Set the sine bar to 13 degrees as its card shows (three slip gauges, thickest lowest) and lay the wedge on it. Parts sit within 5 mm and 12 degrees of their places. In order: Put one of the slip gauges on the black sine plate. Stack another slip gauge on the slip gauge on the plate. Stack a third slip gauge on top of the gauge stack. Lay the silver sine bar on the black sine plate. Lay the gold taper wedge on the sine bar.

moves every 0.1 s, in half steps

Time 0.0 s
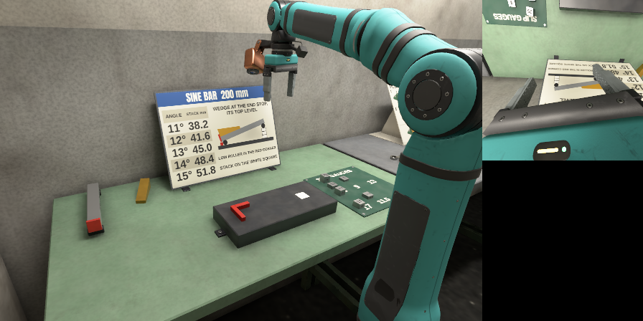C523 R534547483500600500429500429110

R500498497500500500496
R508506492
R520518483500502500489
R541536470500506500500
R559556457500510500490
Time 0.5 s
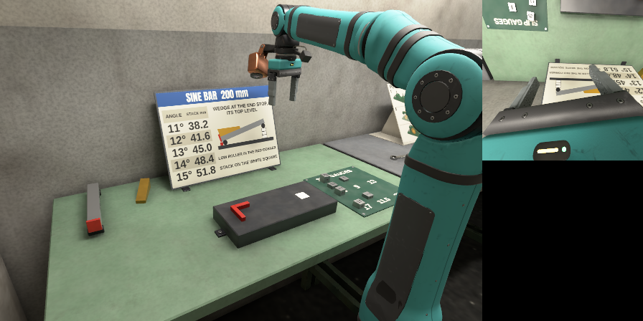C523 R538552480500600500428500431088

R574572447500512500500
R585582440500512500490
R588586436501512499500
R588586436503514500491
R588586436501514498500
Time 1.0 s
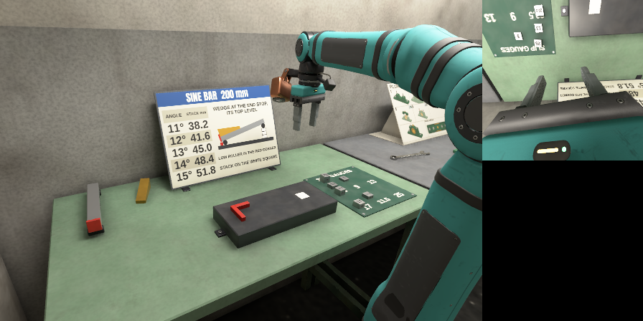C523 R556569468500600500422500438069

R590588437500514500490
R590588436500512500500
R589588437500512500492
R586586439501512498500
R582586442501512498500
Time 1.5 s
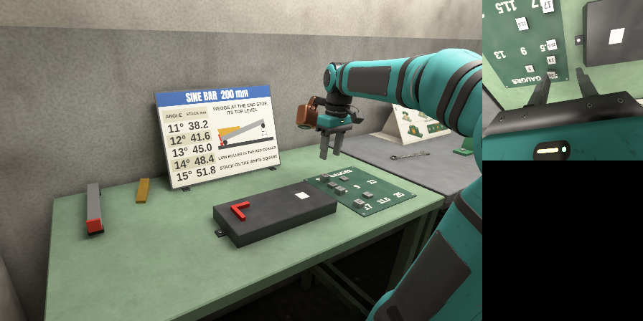C523 R574588455499600500416499445051

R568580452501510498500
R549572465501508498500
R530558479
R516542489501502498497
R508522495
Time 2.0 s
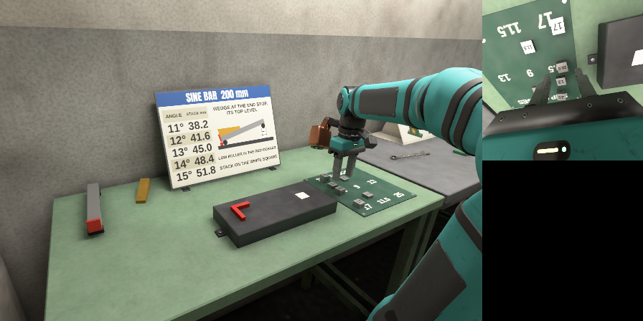C523 R582602450500600500414500449048

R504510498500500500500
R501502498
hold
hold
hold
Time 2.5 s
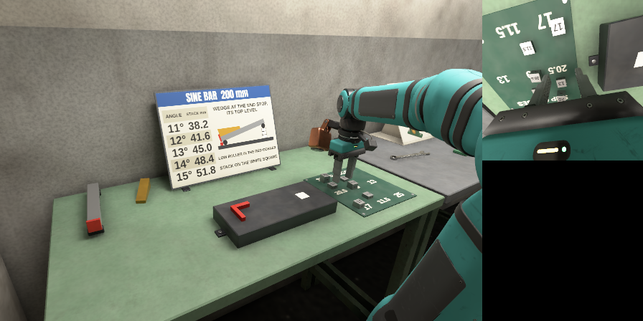C523 R582603449500600500414500449048

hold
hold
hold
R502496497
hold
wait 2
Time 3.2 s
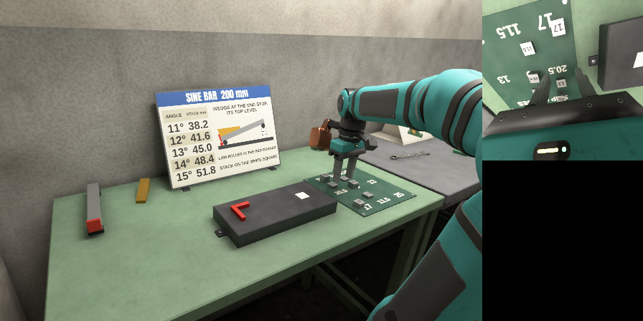C523 R582602449500600500414500449048

R504498500
R514498508500504500500
R528498519500508500500
R547498535500512500500
R560500544500514500500
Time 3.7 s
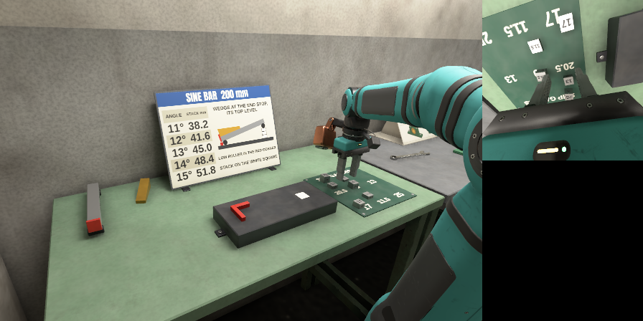C523 R587602453500600500412500453048

R562500545500514500500
R556500540500514500500
R542498527
R527498517501506498500
R514498508501504498500
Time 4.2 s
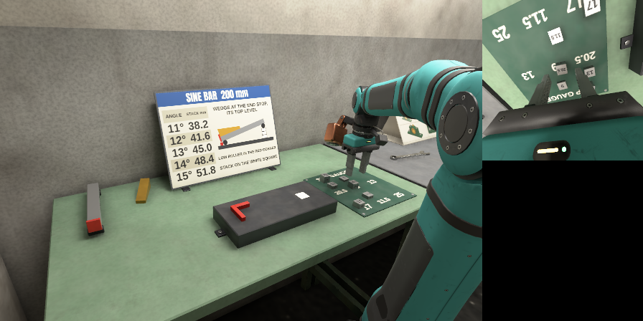C523 R597603460500600500408500460048

hold
hold
hold
R501516498
R501534498
R499550497
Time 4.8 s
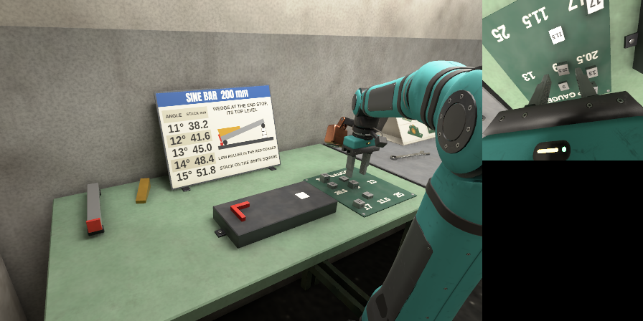C523 R597605461500600500408500461048

R499554497
R499546497
R501530498
R501516498
hold
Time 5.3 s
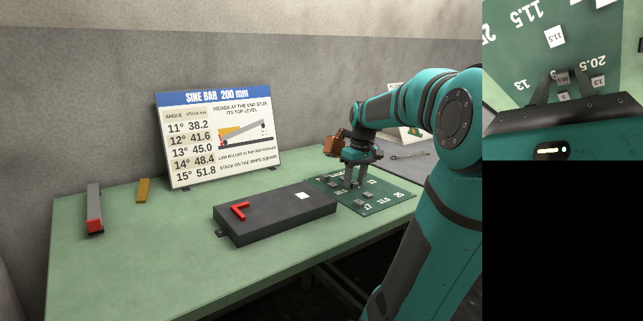C523 R597614461500600500408500461048

hold
hold
R501498498500500500460
R501494498500500500460
R501480498500500500460
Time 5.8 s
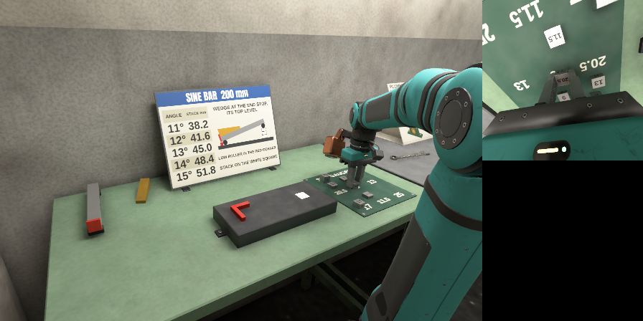C523 R597614461500600500408500461023

R496462494
R473446482500498500500
R445436466500496500500
R418440448500494500500
R401446437500494500500
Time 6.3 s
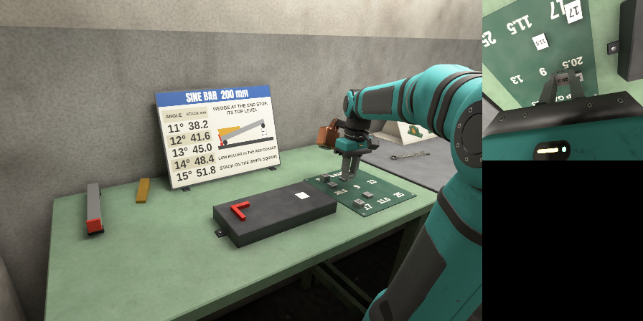C523 R588603455501600500409501459023

R390456431502494501500
R387462431499494502500
R385470429499494502500
R385476429499494502500
R388486429499494502500
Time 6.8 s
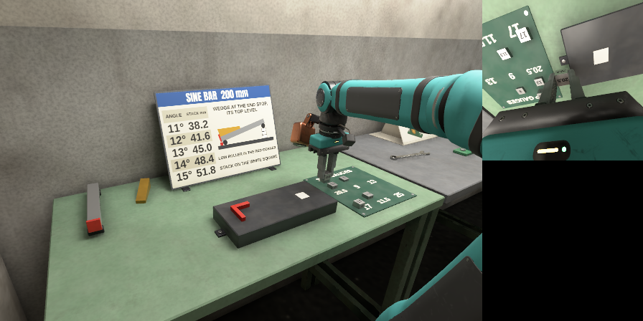C523 R564596441501600501411502455023

R396494435498494504500
R414506445498494504500
R434516459
R458520473
R478520486
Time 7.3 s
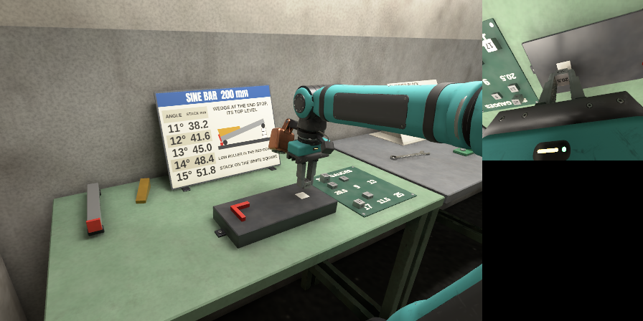C523 R548599431501600500412500452023

R492514493
hold
hold
hold
R500506500
R502514501
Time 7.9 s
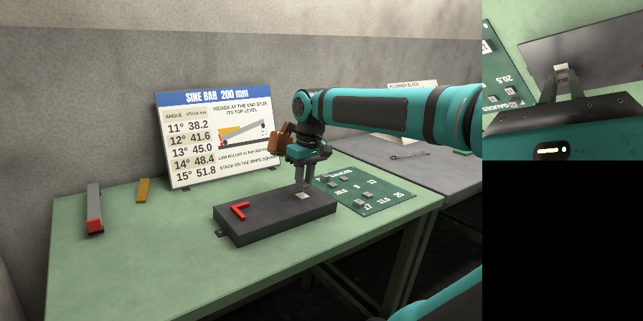C523 R548600431500600500412500452023

R502522501
R503522499
R501518498
R500512500
hold
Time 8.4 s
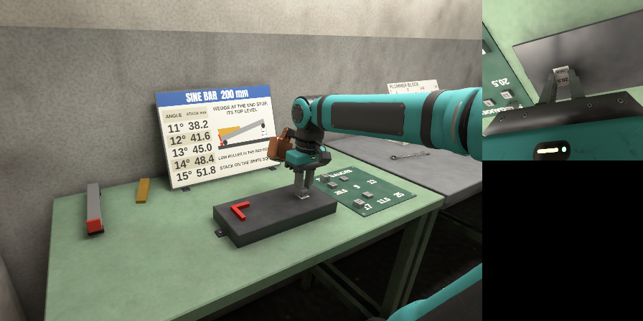C523 R548605431500600500412500452023

hold
hold
hold
R501500498500500500521
hold
hold
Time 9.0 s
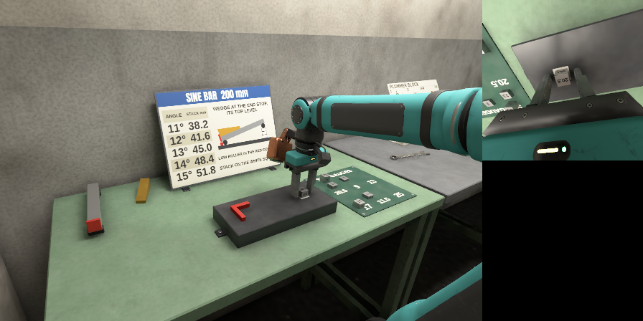C523 R548605431500600500412500452044

hold
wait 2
R503480499
R505462503
R522446519
R543444537500500500503
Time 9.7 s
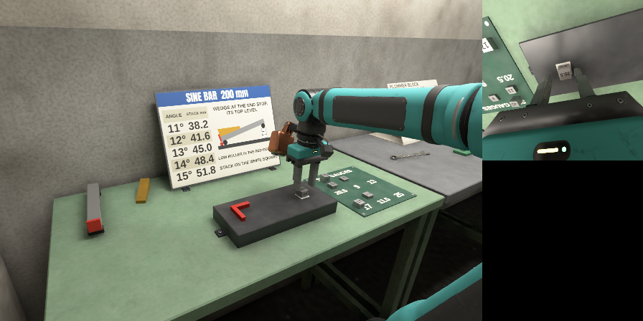C523 R550599433500600500412500452046

R569458561
R588476577
R598494588
R601506590
R598518588
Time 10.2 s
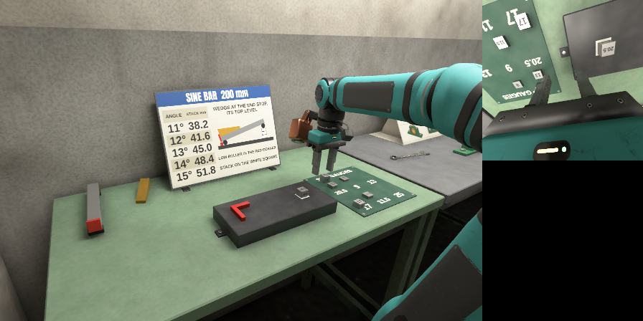C523 R567596449499600499412499452047

R589528578
R571536562
R551542544
R531538523
R517528511
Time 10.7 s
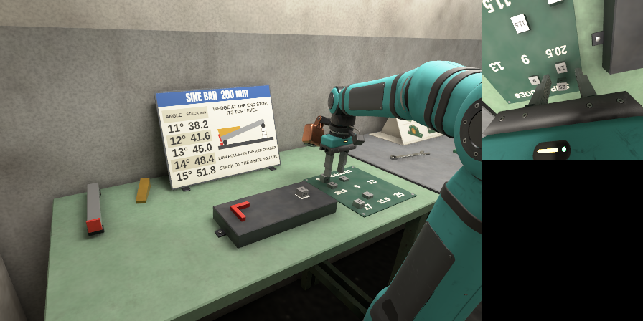C523 R579604460500600499412499452047

R505516503
hold
R501502498
hold
hold
hold
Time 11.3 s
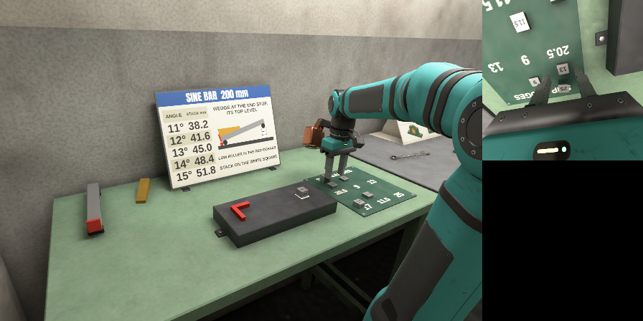C523 R580605460500600500412500452047

R501512498
R499528497
R499542497
R499544497
R501536498
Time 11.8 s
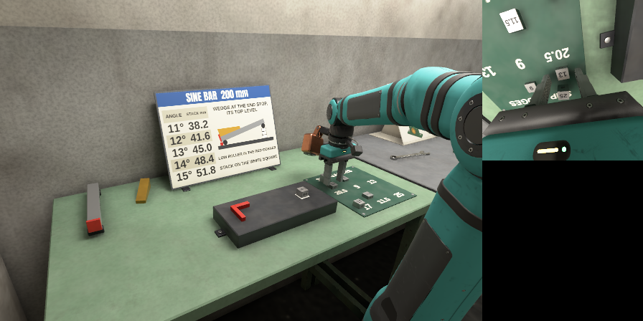C523 R580612460500600500412500452047

R501524498
R501512498
hold
hold
hold
R501498498500500500460
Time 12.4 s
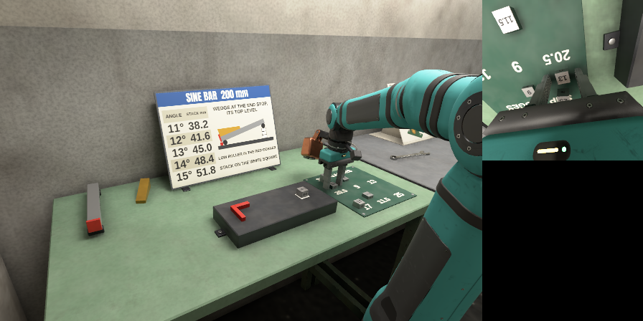C523 R580615460500600500412500452047

R501496498500500500460
R501480498500500500460
R497462496500500500476
R479440480
R457428461
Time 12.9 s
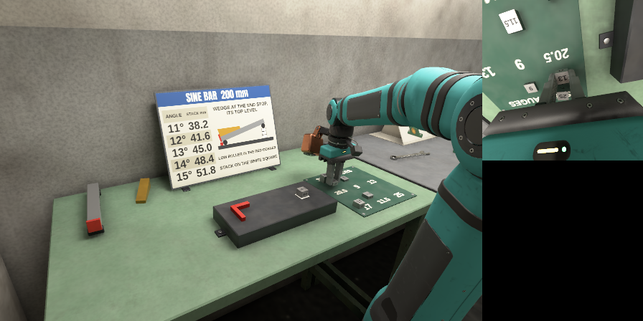C523 R579610460500600500412500452023

R436426438
R422432426
R412440418
R410448415
R410458415
